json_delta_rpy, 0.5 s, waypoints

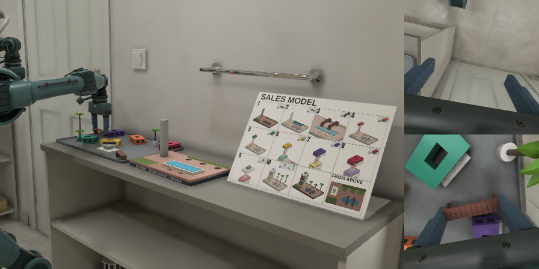R 568 4 842, 0 0 -100, 5 100 0, 77. L 324 262 985, 0 0 -100, 0 100 0, 110. Base. Camera -483 -1540 1216, 72 66 -21, 68 -74 2

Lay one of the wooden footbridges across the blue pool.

{"right": {"position": {"x": -89.8, "y": -134.8, "z": 60.5}, "rotation": {"roll": -0.1, "pitch": -0.1, "yaw": -20.3}, "grip": 0.61}, "left": {"position": {"x": -0.2, "y": -0.3, "z": -0.1}}, "base": {"forward": -0.1, "left": -0.2, "turn_left": 0.0}}
